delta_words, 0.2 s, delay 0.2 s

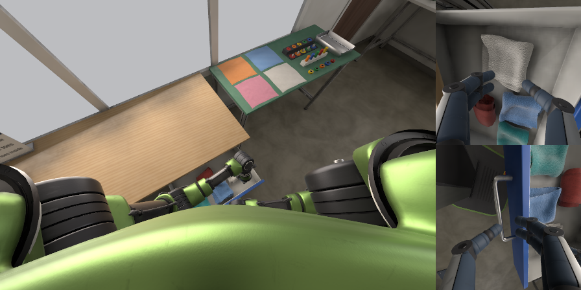R 82 866 -9, -15 96 25, -49 -29 82, 22, tips 0 -20 146, 12 19 147, -12 19 147. L 121 884 203, -14 96 24, 48 28 -83, 46, tips 0 32 145, 12 -31 147, -12 -32 146. Base. Head -5 66. Camera 1663, 0 91 41, 100 0 0

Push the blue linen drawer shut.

R left 1 down 34 near 4 tipaway 0 open 1t500500500i500500500m500500500 L left 39 up 42 away 6 tipaway 4 ccw 3 tipleft 1 close 1i500500500m500499500 B500500500 E500500
